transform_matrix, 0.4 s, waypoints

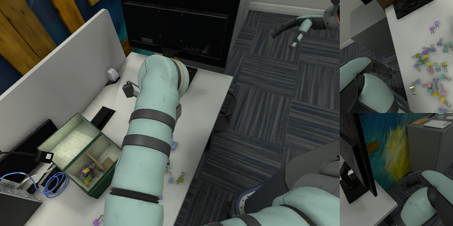R 511 -23 267, 3 78 -63, 94 -24 -25, 81, tips 13 -17 100, 18 92 103, 3 94 103. L 331 448 237, 37 -7 -93, 87 -34 37, 81, tips 13 10 103, 18 -89 104, 3 -89 105. Camera 111 457 676, 55 -10 -83, -33 -94 -11
right matrix: 0.347 0.937 0.029 0.511 0.579 -0.238 0.780 -0.023 0.738 -0.254 -0.625 0.267; gripper: 0.081; thumb: 0.013 -0.017 0.100; index: 0.018 0.092 0.103; middle: 0.003 0.094 0.103
left matrix: 0.338 0.866 0.369 0.331 0.939 -0.336 -0.071 0.448 0.063 0.370 -0.927 0.237; gripper: 0.081; thumb: 0.013 0.010 0.103; index: 0.018 -0.089 0.104; middle: 0.003 -0.089 0.105

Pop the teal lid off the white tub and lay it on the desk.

right matrix: 0.240 0.969 -0.060 0.507 0.665 -0.119 0.737 0.012 0.707 -0.217 -0.673 0.252; thumb: 0.013 -0.012 0.102; index: 0.018 0.091 0.104; middle: 0.003 0.091 0.104
left matrix: -0.327 0.826 0.459 0.372 0.930 0.367 0.002 0.433 -0.167 0.428 -0.888 0.217
